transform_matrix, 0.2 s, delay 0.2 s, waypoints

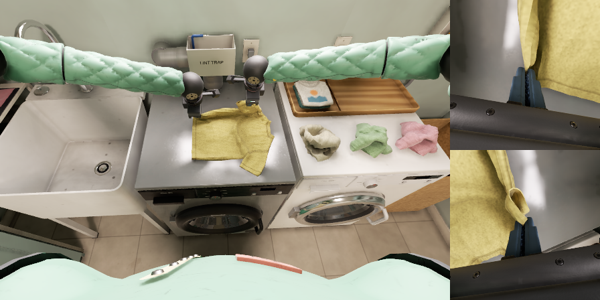R 797 -101 86, 28 0 -96, 96 0 28, 3. L 769 117 45, 28 0 -96, -96 0 -28, 3. Base. Head 0 56. Camera 138 0 723, 55 0 -83, 0 -100 0
right matrix: -0.004 0.960 0.279 0.797 1.000 0.003 0.004 -0.101 0.003 0.279 -0.960 0.086; gripper: 0.003
left matrix: 0.000 -0.960 0.281 0.769 -1.000 0.001 0.004 0.117 -0.004 -0.281 -0.960 0.045; gripper: 0.003
base: 0.000 0.000 0.000
head: 0.001 0.977

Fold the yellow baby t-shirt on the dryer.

right matrix: -0.004 0.935 0.354 0.742 1.000 0.002 0.004 -0.100 0.003 0.354 -0.935 0.087; gripper: 0.000
left matrix: 0.001 -0.908 0.419 0.754 -1.000 0.001 0.004 0.117 -0.004 -0.419 -0.908 0.047
head: 0.000 0.973
